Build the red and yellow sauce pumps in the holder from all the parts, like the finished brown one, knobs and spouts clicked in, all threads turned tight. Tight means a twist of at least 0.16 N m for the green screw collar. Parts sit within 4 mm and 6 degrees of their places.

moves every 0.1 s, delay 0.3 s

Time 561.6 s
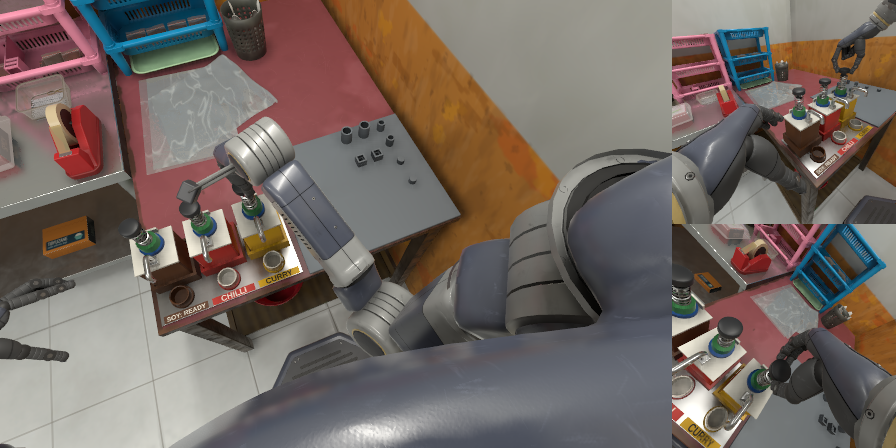C564 R454632337497600501439498579030t515522624i524568625m506567625r490543556l478542551e519622270 L384640274555579526508526404096t515512623i521394624m504394625r487393622l472396602e425622211 E478564

R502492500500500501500
R502490500500500502500
R502493499
R501496499
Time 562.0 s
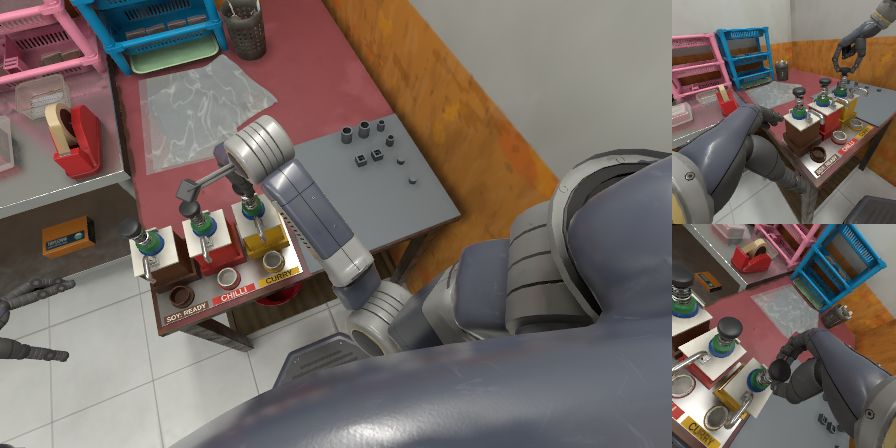C564 R454631337498600501439498579030t515522624i524568626m506567625r490543556l478542551e519622270 L384640273555579526508526404096t515512623i521394624m504394625r487393622l472396602e426622210 E478564

hold
hold
hold
R502503499
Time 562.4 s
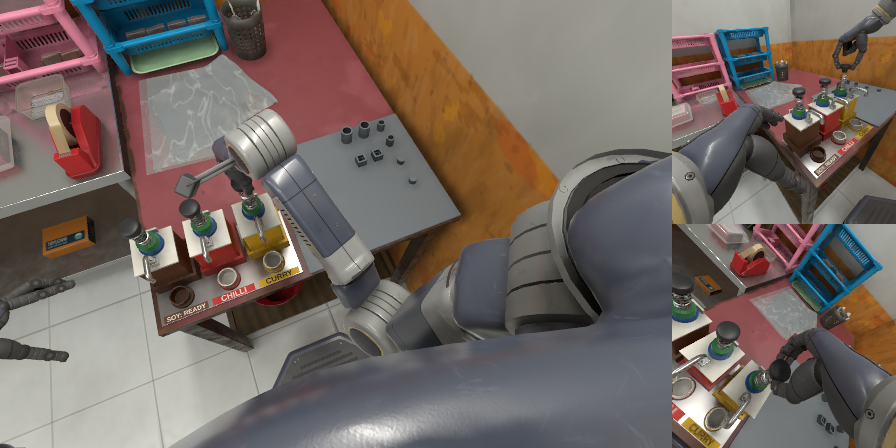C564 R454628337496600501439497579030t515522624i524568626m506567625r490543556l478542551e518622271 L384640273555579526508526404096t515512623i521394624m504394625r487393622l472396602e425622211 E478564

R503506499
R503506499
R502505500
R501504500
R501503499
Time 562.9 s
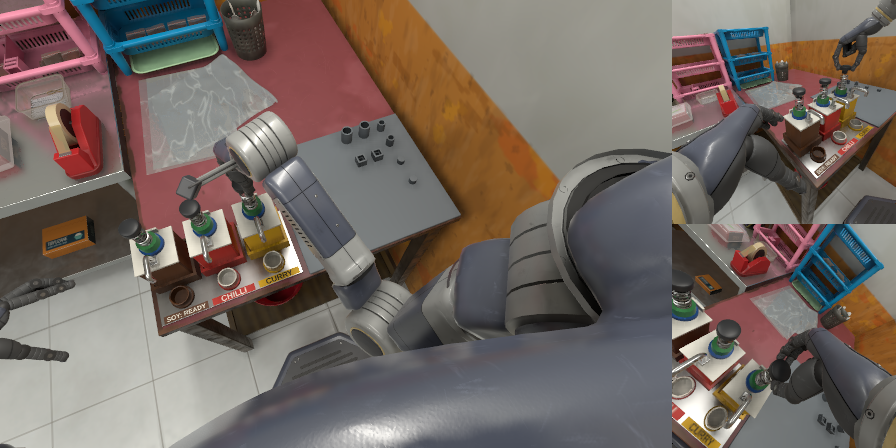C564 R455630337496600500439497579030t515522624i524568626m506567625r490543556l478542551e519622270 L384640273555579526508526404096t515512623i521394624m504394625r487393622l472396602e426622211 E478564

R501503499
R501504499
hold
R502503500
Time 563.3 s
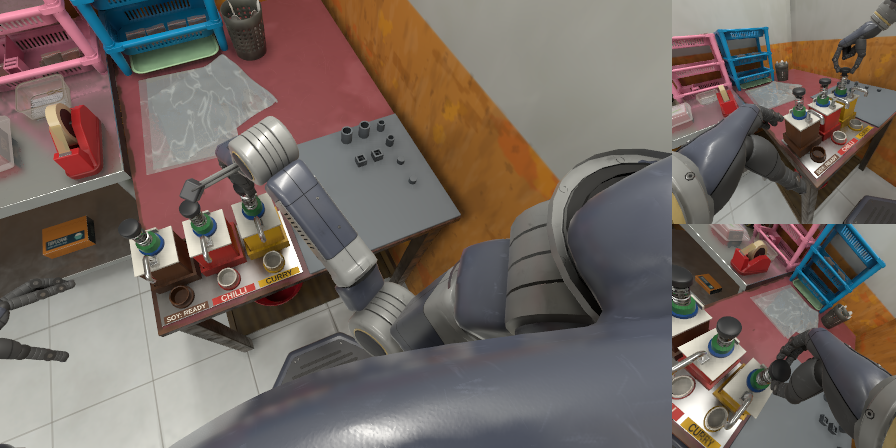C564 R454631337496600501439497579030t515522624i524568626m506567625r490543556l478542551e520622270 L384640273555579526508526404096t515512623i521394624m504394625r487393622l472396602e425622211 E478564

hold
hold
R502499499t502524493i498488496m500492498
R502494499
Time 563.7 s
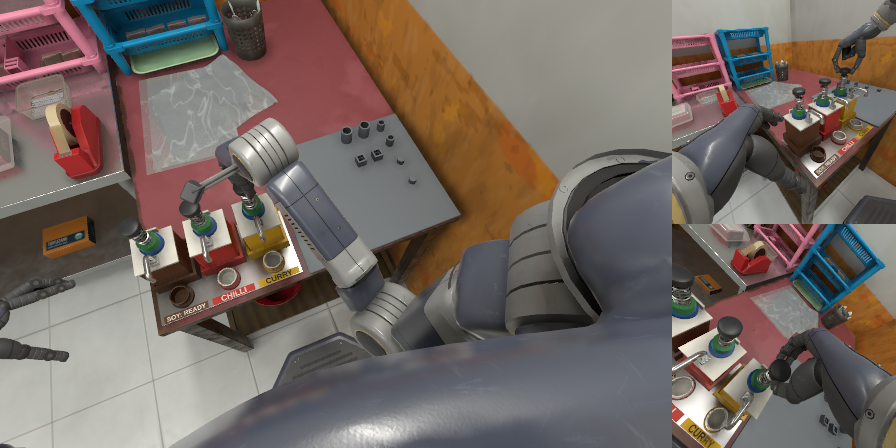C564 R454632337496600501439497579030t515522624i524568626m506567625r490543556l478542551e520622270 L384640274555579526508526404096t515512623i521394624m504394625r487393622l472396602e425622211 E478564

R501492500499500501500
R501491500
R502493499499500501500
hold
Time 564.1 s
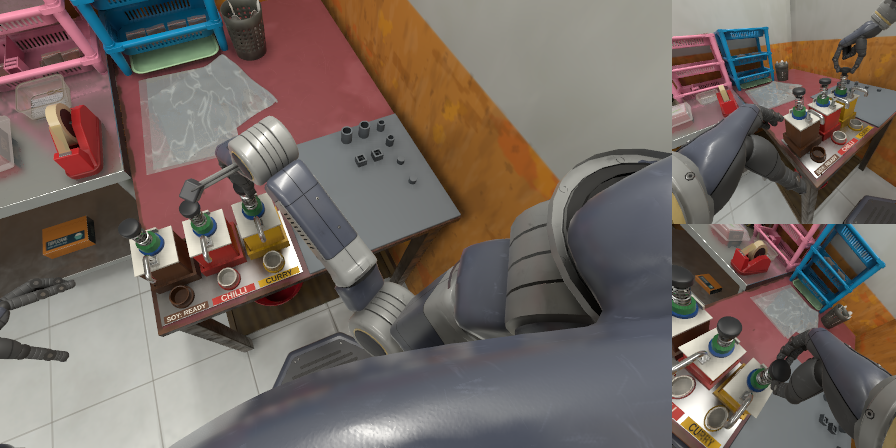C564 R454631337496600501439497579030t515523624i524568625m506567625r490543556l478542551e519622270 L384640274555579526508526404096t515512623i521394624m504394625r487393622l472396602e425622211 E478564

hold
R501499500
hold
hold
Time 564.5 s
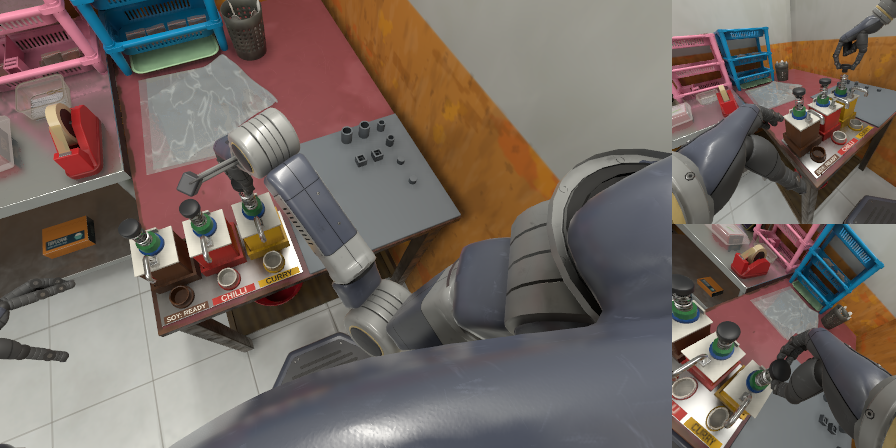C564 R454628337495600499439498579030t515523624i523569625m506568626r490543556l478542551e518622271 L384640273555579526508526404096t515512623i521394624m504394625r487393622l472396602e426622211 E478564

hold
R501503499
R501507499
R501507499t502522494i499486496m500490496
R501504499
